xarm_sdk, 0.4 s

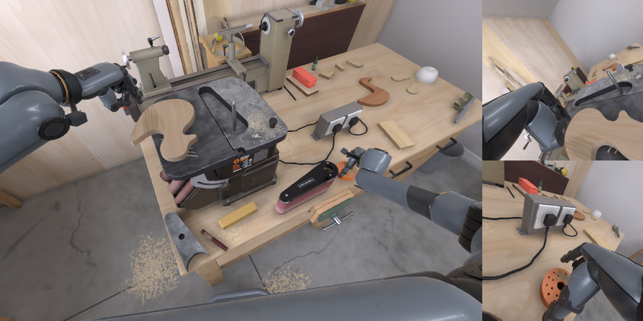R 575 -506 837, 12 14 -98, 73 -68 -1, 67, tips 17 -12 122, 28 100 125, 6 44 75, -13 40 67. L 585 199 1232, 34 -24 -91, -74 53 -42, 0, tips 23 -44 81, 24 -48 124, 6 -44 75, -13 -40 67. Base. Head -7 54. Camera 123 -9 1580, 58 -7 -81, -12 -99 0
right.set_servo_cartesian([575.4, -506.5, 837.0, -179.7, -10.8, 47.1])
right.set_gripper_position(592)
right.move_thumb(17.2, -11.5, 122.0)
right.move_index(28.4, 99.7, 125.5)
right.move_middle(5.6, 44.0, 74.8)
right.move_ring(-13.1, 40.4, 66.9)
left.set_servo_cartesian([584.9, 198.7, 1231.7, -155.4, 0.1, -125.3])
left.set_gripper_position(0)
left.move_thumb(23.2, -44.0, 80.7)
left.move_index(23.5, -47.6, 124.0)
left.move_middle(5.6, -43.8, 75.0)
left.move_ring(-13.1, -39.8, 67.1)
base.move(0.0, 0.0, 0.0)
head.move(-6.8, 54.5)

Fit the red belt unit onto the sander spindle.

right.set_servo_cartesian([574.4, -501.3, 930.9, -172.4, -11.3, 50.7])
right.set_gripper_position(600)
right.move_thumb(17.3, -12.3, 122.0)
right.move_index(28.6, 103.8, 123.9)
right.move_middle(5.6, 44.0, 75.3)
right.move_ring(-13.1, 40.4, 67.0)
left.set_servo_cartesian([584.9, 198.8, 1232.0, -155.4, 0.2, -125.3])
left.move_thumb(23.2, -44.1, 80.8)
left.move_index(23.3, -46.8, 123.4)
left.move_middle(5.6, -43.8, 74.9)
left.move_ring(-13.0, -39.8, 67.0)
head.move(-6.7, 54.4)
